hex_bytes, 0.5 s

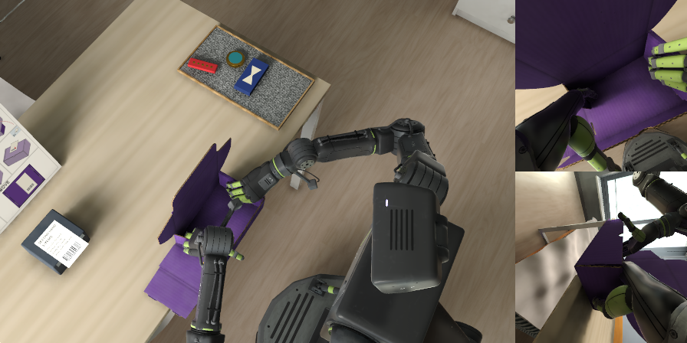R 5 1498 640, -64 72 27, -47 -9 -88, 6, tips 15 36 124, 21 57 125, 4 58 124, -13 58 121, -27 61 109. L -44 1490 470, 38 92 -5, 81 -36 -46, 96, tips 15 26 115, 21 -119 116, 6 -119 117, -17 -124 112, -29 -117 93. Base. Camera 2306, 4 91 42, 100 -4 0

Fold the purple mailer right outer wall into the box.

6078475CB81B9E0805D4180279E80E80184A80B80084680D7FF84A80380284A8008067FB8018008008000008008008008008008007ED7E87F182783281A800800800800800800
